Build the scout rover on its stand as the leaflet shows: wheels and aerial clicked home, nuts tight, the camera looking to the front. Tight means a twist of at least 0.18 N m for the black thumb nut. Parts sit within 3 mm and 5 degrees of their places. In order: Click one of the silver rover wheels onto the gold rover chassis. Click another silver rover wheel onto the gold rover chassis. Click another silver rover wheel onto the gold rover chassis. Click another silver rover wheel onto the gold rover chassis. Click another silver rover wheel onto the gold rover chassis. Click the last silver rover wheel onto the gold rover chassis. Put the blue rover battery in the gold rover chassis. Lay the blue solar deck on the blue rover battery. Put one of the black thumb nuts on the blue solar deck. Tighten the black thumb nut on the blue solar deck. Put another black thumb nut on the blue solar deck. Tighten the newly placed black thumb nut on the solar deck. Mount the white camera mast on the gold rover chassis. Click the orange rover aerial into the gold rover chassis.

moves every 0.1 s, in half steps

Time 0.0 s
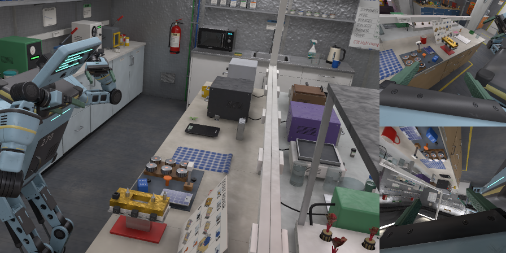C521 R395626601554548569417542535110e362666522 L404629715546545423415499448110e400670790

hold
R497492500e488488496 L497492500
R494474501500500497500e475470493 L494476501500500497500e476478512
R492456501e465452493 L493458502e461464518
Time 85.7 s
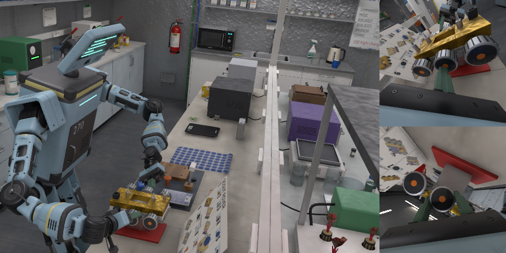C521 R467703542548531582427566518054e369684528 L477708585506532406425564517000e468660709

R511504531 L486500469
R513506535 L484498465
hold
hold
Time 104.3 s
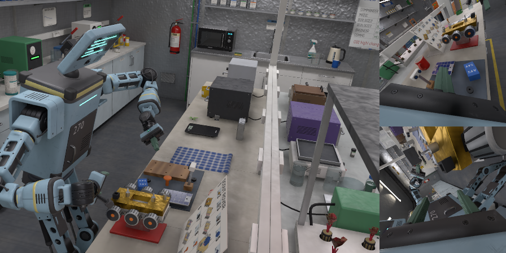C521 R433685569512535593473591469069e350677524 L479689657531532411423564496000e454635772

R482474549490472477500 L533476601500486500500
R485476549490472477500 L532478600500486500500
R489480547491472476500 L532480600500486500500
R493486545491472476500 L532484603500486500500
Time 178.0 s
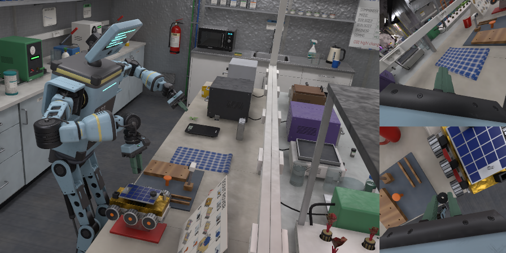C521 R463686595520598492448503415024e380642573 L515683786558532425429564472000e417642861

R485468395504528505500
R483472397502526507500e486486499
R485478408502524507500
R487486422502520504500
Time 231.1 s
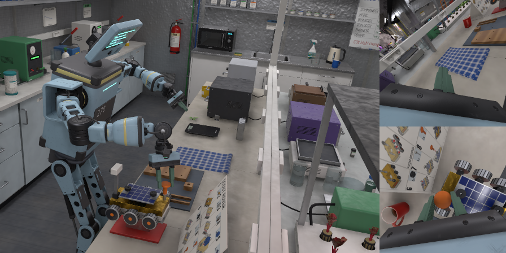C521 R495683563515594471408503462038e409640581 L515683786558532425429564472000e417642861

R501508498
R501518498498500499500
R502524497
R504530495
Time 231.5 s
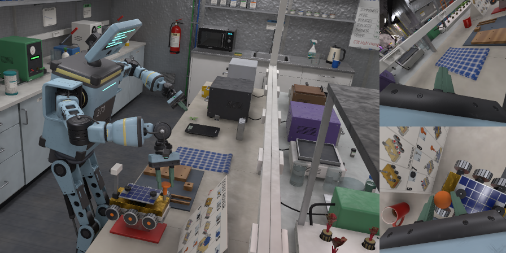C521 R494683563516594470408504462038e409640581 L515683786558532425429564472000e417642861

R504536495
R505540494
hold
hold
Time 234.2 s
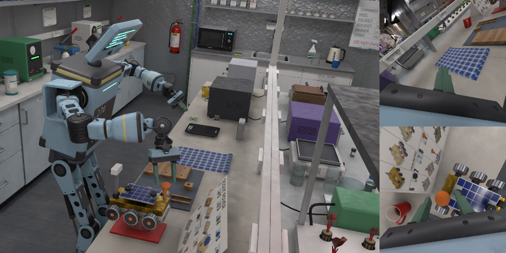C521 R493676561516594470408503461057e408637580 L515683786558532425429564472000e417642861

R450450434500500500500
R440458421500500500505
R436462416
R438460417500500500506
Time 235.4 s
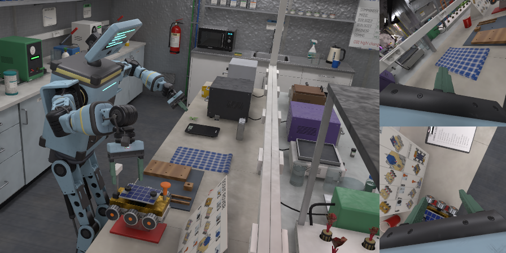C521 R463655520516594471408503461078e394630576 L515683786558532425429564472000e417642861

hold
hold
R500500500
hold
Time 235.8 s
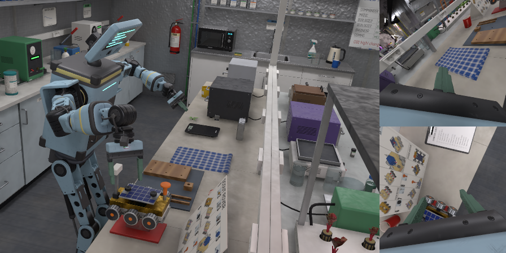C521 R463654520516594471408503461081e394630576 L515683786558532425429564472000e417642861

hold
hold
hold
hold
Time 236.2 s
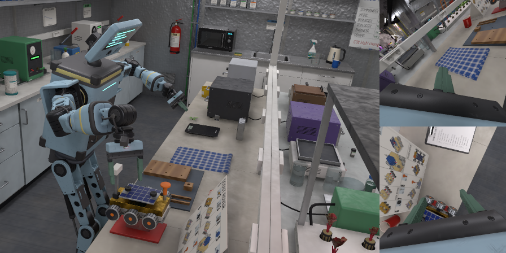C521 R463654520516594471408503461081e394630576 L515683786558532425429564472000e417642861

hold
hold
hold
hold
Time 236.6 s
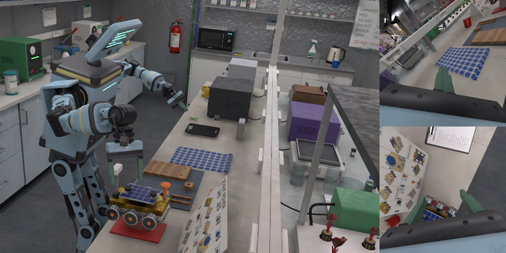C521 R463654520516594471408503461081e394630576 L515683786558532425429564472000e417642861

done
